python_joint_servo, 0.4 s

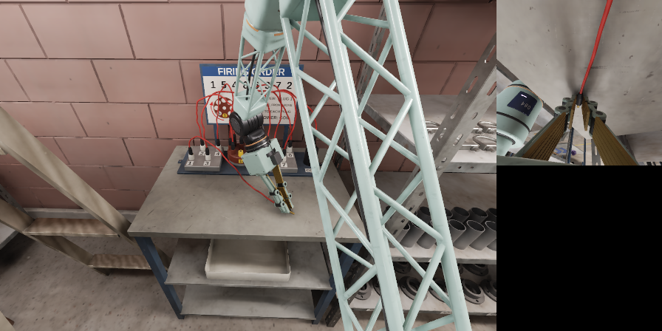R joints -5 34 117 -21 58 -19, 560 -54 30, -40 -35 -85, 65 -76 0, 15. Torso joints 28. Base. Head -12 37. Camera 65 192 612, 78 -17 -60, -21 -98 0
arm.servo_j([-0.095, 0.598, 2.043, -0.373, 1.005, -0.337])
arm.gripper.move(0.015)
torso.move(0.028)
base.move(0.000, 0.000, 0.000)
head.move(-0.211, 0.643)

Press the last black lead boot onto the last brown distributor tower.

arm.servo_j([-0.098, 0.577, 2.035, -0.365, 1.023, -0.345])
arm.gripper.move(0.000)
head.move(-0.212, 0.643)
